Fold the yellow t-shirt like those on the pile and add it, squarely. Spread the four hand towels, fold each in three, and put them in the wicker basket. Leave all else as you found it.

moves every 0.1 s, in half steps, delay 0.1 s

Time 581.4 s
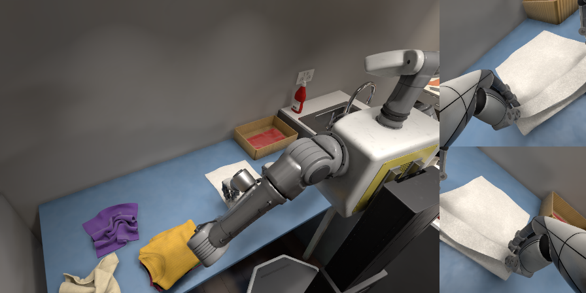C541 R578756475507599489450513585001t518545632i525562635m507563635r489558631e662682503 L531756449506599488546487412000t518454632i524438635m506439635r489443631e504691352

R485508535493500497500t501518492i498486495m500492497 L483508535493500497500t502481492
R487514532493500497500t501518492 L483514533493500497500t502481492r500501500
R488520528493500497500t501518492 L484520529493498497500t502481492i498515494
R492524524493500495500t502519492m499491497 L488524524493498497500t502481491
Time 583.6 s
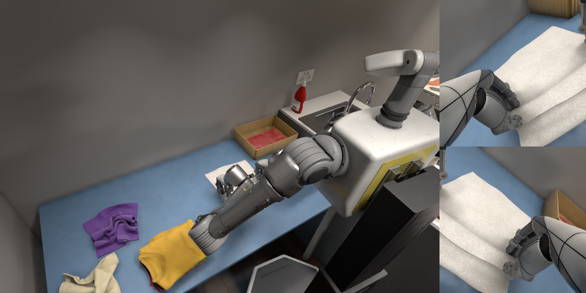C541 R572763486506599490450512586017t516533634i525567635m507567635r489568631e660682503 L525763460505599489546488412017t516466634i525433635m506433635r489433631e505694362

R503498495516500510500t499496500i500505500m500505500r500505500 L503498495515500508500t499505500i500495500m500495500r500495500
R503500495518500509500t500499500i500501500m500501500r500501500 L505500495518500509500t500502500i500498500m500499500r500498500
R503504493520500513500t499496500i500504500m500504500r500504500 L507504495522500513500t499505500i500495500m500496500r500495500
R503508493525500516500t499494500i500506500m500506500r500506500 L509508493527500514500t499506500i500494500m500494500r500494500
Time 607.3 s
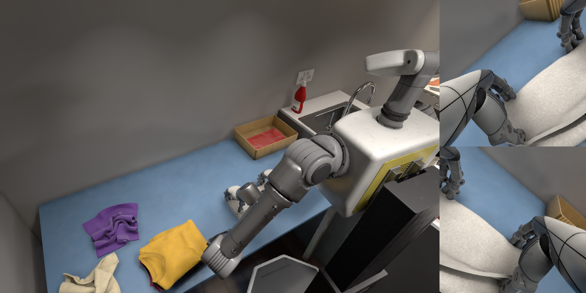C541 R577767473502600498443503582076t511501634i525594636m507594635r488595631e664689497 L537767446501600498546497411065t512490634i525412635m506407635r488412632e515697345

R507498493t500498500i500507500m500507500r500506500 L505500493t499505500i500494500m500494500r500494500
R505498495t500498500i500504500m500504500 L505498493t500502500m500495500
R505498495t499495500i500506500m500506500r500506500 L505498493t499504500i500494500m500492500r500493500
R507498493t500498500i500503500m500502500r500503500 L505500493m500495500r500496500
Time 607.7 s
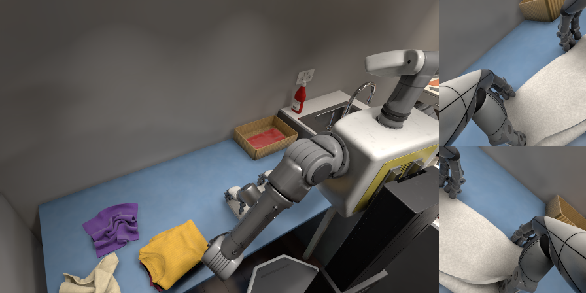C541 R578767471502600498443503582086t510500634i525602636m507602636r488603631e664690497 L538767445501600498546497411077t511495634i525405635m506400635r488404632e516697344

R507498493t499495500i500505500m500505500r500505500 L507500493t499507500i500494500m500493500r500494500
Rt499494500i500506500m500507500r500507500 L505498493502500500500t499510499i500492500m500494500r500492500
Rt499494500i500506500 Lt498513499i500490500m500494500r500490500
Li500491500m500495500r500490499
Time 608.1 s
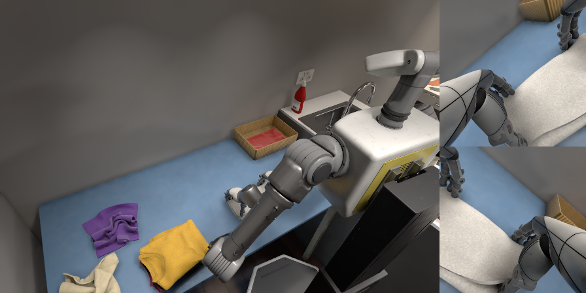C541 R579767471502600498443503582099t509493634i525609636m507608636r488609631e665690497 L538767444501600498546498411092t510504633i525397636m506393635r488396632e516697343

R502500498 Lt500503500
Li500498500
Lt500498501
hold
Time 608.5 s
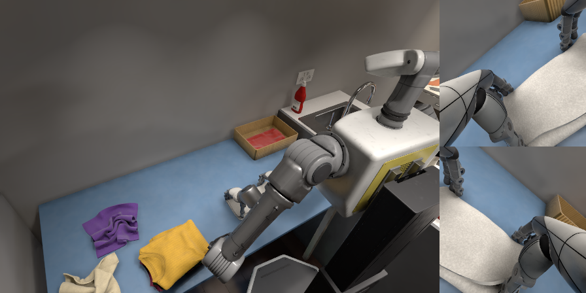C541 R579767470502600498443503582102t509492634i525609636m507611636r488611631e665690496 L538767444502600499546498411104t509510633i525390635m506389635r488389631e516697342

R504492497502500502500 L504492499
R504480497 L504482499500500502500
R505472495502500502500 L504472497
R505466493502500502500 L505466495503500504500
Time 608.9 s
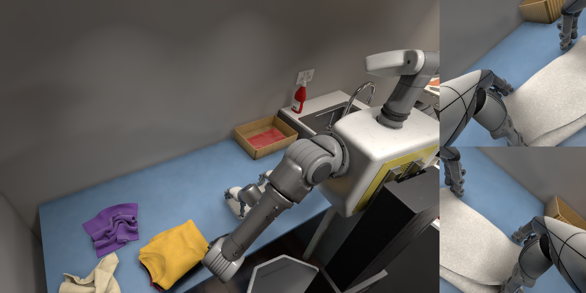C541 R579764470501600499443502582102t509492634i525609636m507611636r488611631e665690497 L538764444501600499546498411103t509509633i525390635m506389635r488389631e516697342

R507466491505500503500r500499500e499492506 L507468493t500501500r500501500
R508472489t500505501i500501500m500499500r500496500 L509474493t500496501i500503501m500502500
R510480488502500502500t500501500i500502499r500499500 L511478490502500502500t500501500i500501500r500502500
R512482486502498502500t500502500i500499500m500497500r500498500 L510482488t500497500i500503500m500503500r500503500
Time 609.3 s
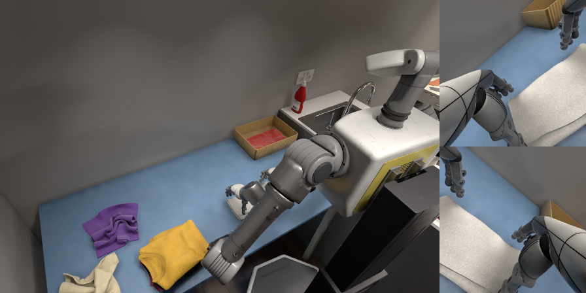C541 R581758468499600501443498582098t509495634i525609636m507610636r488609631e666689498 L540758443499600501546501411100t509507634i525391636m506391635r488390631e516695340

R514484484t500503500i500497500m500496500r500496500 L514484488502502502500t501496500i500501499m500505500r500506500
R515486481502498502500t501504500i500495500m500496500 L516484485m500505500r500506500
R515488481t501506500i500493500m500494500r500493500 L518486483502502502500t501494500i501499498m500507500r500506500
R517490481502498500500t501508500i500492500e502500502 L519490481502504502500i501503498r500506500e500492486
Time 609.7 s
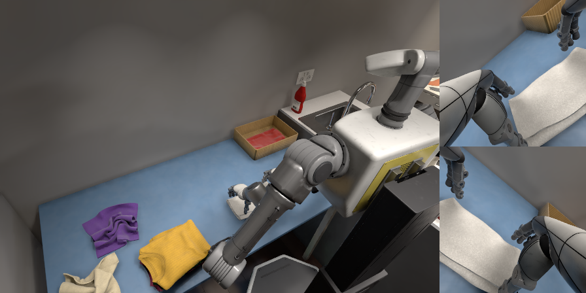C541 R583755465498600503442496581091t510498634i525605636m507606636r488605631e667689497 L542755440499600502545502411091t510503634i524397637m506395635r488396631e517695338

R517494481502496500500t502509500i500491500m500493500r500495500 L517494481t501494500i500499499m500505500r500506500
R516496485t500503500i500497500r500495500 L514496484500502500500i500490499m500505500r500506500
R511498490t500503500i500497500m500495500r500495500 L511498490t501496500m500505500r500505501
R505498495t500502500i500497500m500495500r500495500 L507498495t501496500m500505500
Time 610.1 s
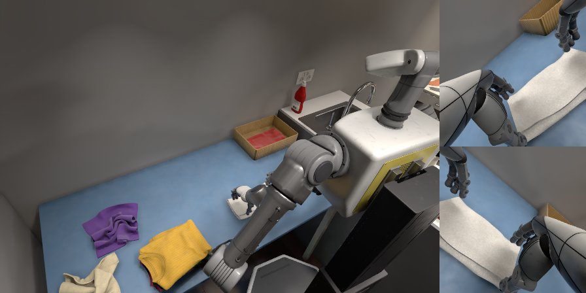C541 R586754462498600504441496580076t511506634i525597636m507599636r488598631e668690497 L545754437498600503544503410084t511497634i525391635m506402635r488403631e518694335

Ri500497500 Lt501496500r500502500
Ri500501500m500499500 Li500505501m501501500r500498500
Rt500511500i500496500m500497500 Lt500489500i500511502m500503500r500499500
Rt500499500i500501500m500499500 Lt500499500i500505500m500501500r500501500
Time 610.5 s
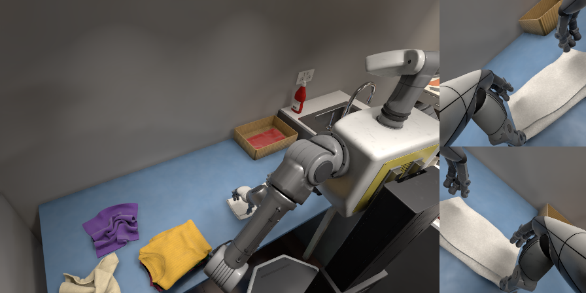C541 R586754462498600504441496580071t512508634i525595636m507595636r489594631e668690497 L545754437498600503544503410078t512493634i525391635m506406635r488404631e518694334

Rt500508500i500495500m500496500 Li500504500
R504500499t500497500i500501500m500499500r500499500 Lt500503500i500504499m500501500r500503500
R504504497500500502500t500501500i500501500 L504504497502500502500i500509500m500501500
R503510495503500504500i500501500m500499500r500499500 L506508497507500503500t500498500i500511500m500502500r500502500
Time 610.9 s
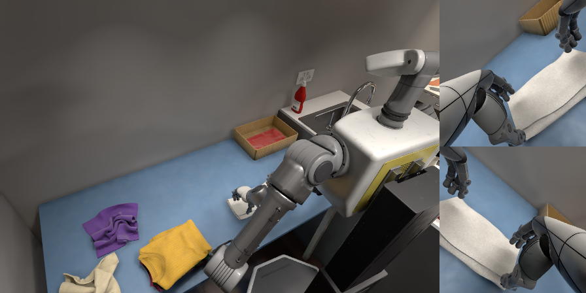C541 R586754462497600504441496580064t512512634i525593636m507592636r489594631e668690497 L545755437498600503544504410071t512491634i525401635m506408635r488407631e518694334

R505516495507500505500i500501500r500497500 L505514495509500503500t500499500i500501500m500501500r500502500
R505520495507502507500t500507499i500496499m500497499r500496500 L505520493509500503500t500491500i500502501m500503500r500503500
R505524493507502507500t500501500i500500499m500497500r500498500 L505524493509498505500t500499500i500502500
R503524493505502505500t500501500i500497500m500497500r500497500e496512488 L505524495509498505500t500497500m500504500r500503500
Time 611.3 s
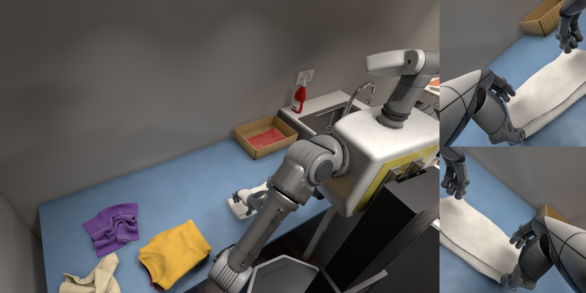C541 R586758461494600508442490581060t513515634i525591635m506590635r489591631e669693495 L546758436496600508544509410063t512486634i525405636m506410635r488409631e521694331

R503524495505502503500t499500500m500500501e494508491 L505524495507498503500i500506499
R504524497505502503500t500506499i500495500m500499500r500497500 L504524497504498501500i500503500r500502500
R504524497505502503500t500501500i500498500m500498500 L504524497504498501500t500499500i500505500
R504524497t500502500i500499500 L504526497t500494500i500502500m500502500r500501500
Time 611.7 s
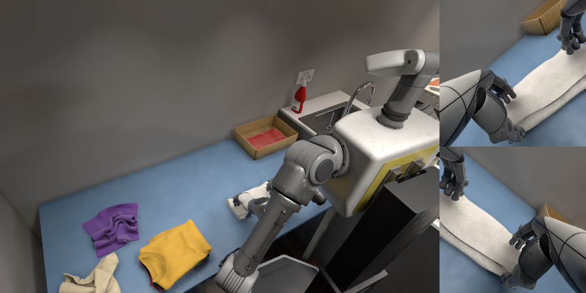C541 R586763460492599511443486581055t513517634i525588635m506588636r489588631e668695492 L546763436494599512545514412058t513486634i525411635m506413635r489412631e525696329

R504520497t500497500i500499500m500499500 L502520498502500502500t500500499i500501500m500501500
R504514499 L502514498t500501500i500501500
R502508500 L502506500502498500500t500502500m500499500
R502502500502502500500 L502502500e496502503
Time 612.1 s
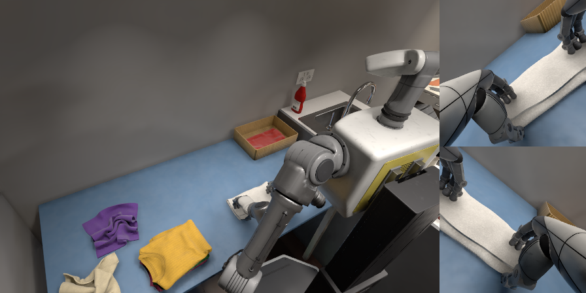C541 R587767460491599512443485581056t513515634i525587635m506587635r489588631e669697490 L546767435493599514545515412056t513485634i525413636m506414635r489412631e528697329

Le493500505
hold
hold
R502502498 L502500500
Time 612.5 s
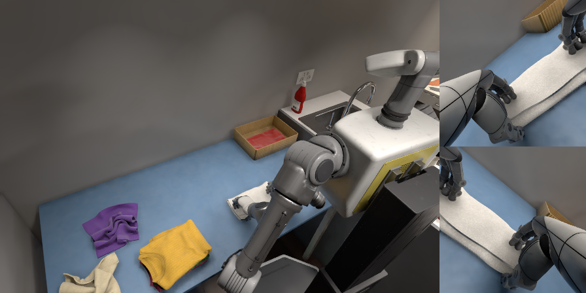C541 R587768460491599513444485581056t513515634i525587635m506587635r489587631e669698489 L546768435493599514546516412056t513485634i525413636m506413635r489412631e528697329

hold
R502502500 L502502500
hold
R502502500 L502502500
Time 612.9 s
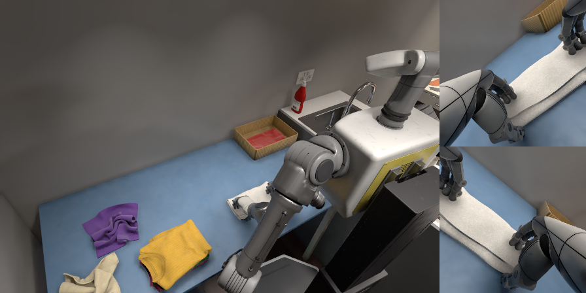C541 R586768460491599513444485581056t513515634i525587635m506587635r489587631e669698489 L546768436493599514546516412056t513485634i525413636m506413635r489412631e528697329

Rt500501500i500499500m500498500r500499500 Lt500499500i500501500m500501500r500501500
R502504500t500504500i500498500m500499500r500496500 L500502500t500496500i500502500r500505500
R500504502t501514499i500493499m500496499r500494500 L500502502t501487498i500507499m500504499r500506500
R499504504t502524496i499487498m500493498 L499504504t502476496i499513498m500506499
R499502504500500502500t502529493i499484497m500491498r500496500 Lt502471493i499516497m500509498r500504500
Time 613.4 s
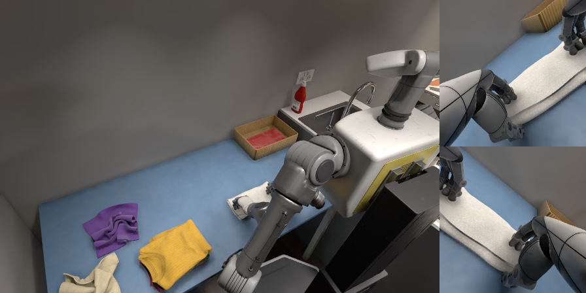C541 R586769461492599513444485581040t515526633i524581635m506583634r489582631e669698489 L546769436493599514546516412040t515474633i525419635m506417634r489418632e528697330

R500500502t501522494i499485498m500490499r500494500 L500500502t501478494i499515497m500510498r500505500
R502502502t500512497m500492499r500493500 L500500502t500488497i499511498m500508499r500507500
R500502502t498502501m500494500r500493500 L500502502t498499501i500506500m500506501r500507500
R500502502t498498502i500496500r500494500 L500502502t497505503i500503501m500503501r500506500
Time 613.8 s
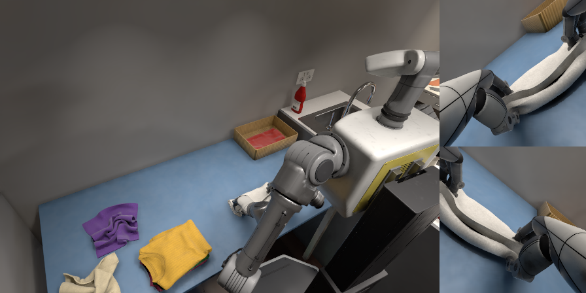C541 R586769461491599513444484581013t518543629i524571634m506574633r489575631e669698489 L545769437493599514546516412011t518455629i524430633m506426633r489425631e528698330

R501502504t498495502i500498500m500498501r500497500 L500504502t497507503i500501501r500505500
R501504504t497486504i501504502m500502502r500501500 L498504502t498506502r500505500
R501504504t497486504m500501502 Lt498505502i500499501m500500501r500502500
R499504504t498491503r500499500 L498504502t498510503i501496502m500498502r500499500
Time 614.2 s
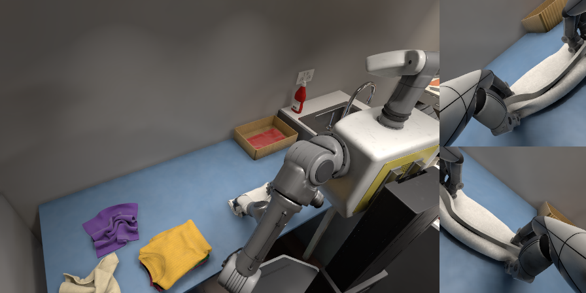C541 R585769462491599513444484581025t515531634i524571635m506573635r489573631e669697489 L545769438493599515546516413015t517462632i524432634m506429634r489430632e528698331

Rt500501500i500501500 L498504502t498507502i501496501r500499500
R499504504t501510498i500496499m500499500r500495500 L498504502t499500500i501500500m500499500r500503500
R499504506t502520494i499490497m500496498 L498504502t501489498i500505499m500502500
R499504506t503527490i499486496m500494498r500496500 L499504504t502481494i499509498m500504499
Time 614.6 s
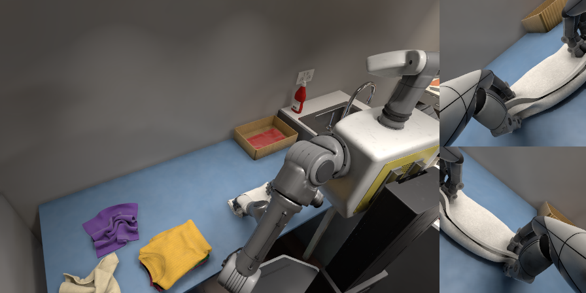C541 R585769463491599513444484581020t516534633i524570634m506571634r489571631e668697489 L545769438493599515546516413020t516466633i525432634m506429634r489430632e527698331

R499504504t502522492m500495499 L499504504t502477492i499511497m500505499
Rt501516494i499489497 L498504502t501481492i499512496m500505499r500502500
R501504504t501516494i499489497m500496499r500499500 Lt501483493m500505499
R499504504t501516494i499488497m500495499r500498500 L498504502t501483493r500502500
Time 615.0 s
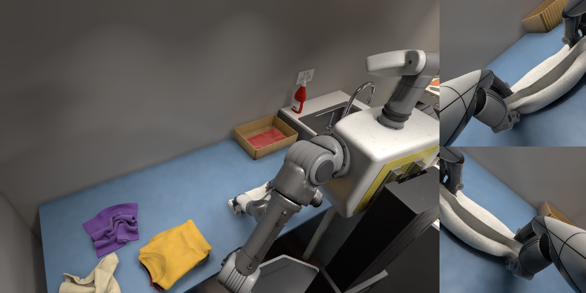C541 R584769463490599513444484581008t518544631i524567634m506569634r489568631e668697490 L544769439493599515546516413006t518456631i525435634m506432634r489433631e527698332

R499502504t501517493i499487496m500494499 Lt501483493i498512496m500505499r500502500
R499502506t501517493r500498500 L498504502t501483493
R499504506t501518493m500494499r500498500 L498504502t501482493i498513496m500505499
R499504506t501518492i498487496 L498506502t501482493r500501500
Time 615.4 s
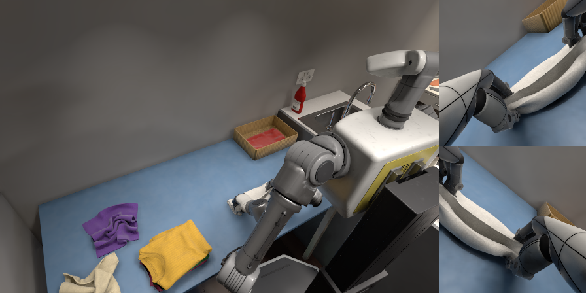C541 R584768464491599513444484581007t518543631i525566634m507568634r489566631e668697490 L544768440493599515546516413006t518456631i524435634m506433634r489435631e527699333

Rt501519492 L498504502t501482492m500505498r500502500
Rt501519492i498486496m499494498r500499500 Lt501481492i499514495m500506498
R500504502t501519492 Lt501481492
Rt502520492m500494498r500498500 Lt501481492
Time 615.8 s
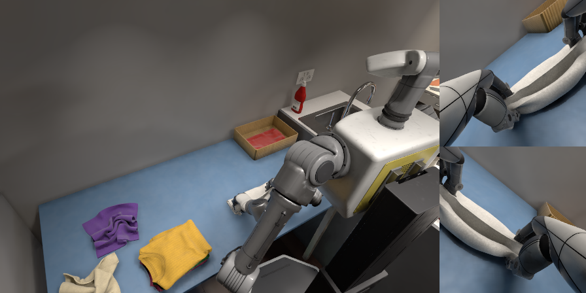C541 R584768464491599513444484581007t517543632i524566635m506567634r489564631e668697490 L544768440493599515546516413005t518455632i525435634m506434634r489437631e527699333

Rt502520492i499486495m500493498 Lt501481492r500501500
Rt502520492 Lt501481492
Rt502521491 Lt501481492
Rt502521491i499485495 Lt501481492
Rt502521491 Lt501481492
Rt502521491 Lt501481492
Rt502521491r500498500 Lt501481492
R500498502t502521491 L500498500t501481492
R500488502t502521491 L500488500498502500500t501481491
R500480502498500498500t502521491m500493497 L500482500t501481491i498515495m500506498
